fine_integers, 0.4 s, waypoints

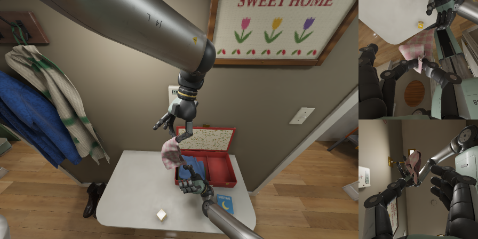R 398 -13 290, 0 53 85, -100 0 0, 46, tips 0 -33 145, 23 31 147, 0 31 147, -23 31 146. L 431 28 498, -27 21 -94, -60 -80 0, 1, tips 0 12 144, 23 -78 145, 0 -6 144, -23 -89 140. Base. Camera 140 3 824, 77 4 -64, 5 -100 0
39758,-1278,28976,-4411,4356,15230,4592,0,-3251,14493,2303,3071,14667,0,3111,14653,-2303,3113,14635,43100,2786,49850,-28337,9483,5034,68,0,1245,14399,2303,-7752,14493,0,-593,14392,-2303,-8874,14021,0,0,0

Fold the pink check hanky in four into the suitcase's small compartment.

40021,32,30171,-3703,3660,15367,4544,0,-3245,14567,2303,3033,14661,0,3073,14646,-2303,3041,14630,43098,2790,49854,-28337,9487,5032,0,0,217,13988,2303,-7760,14486,0,747,13753,-2303,-8899,14038,2,-1,-2
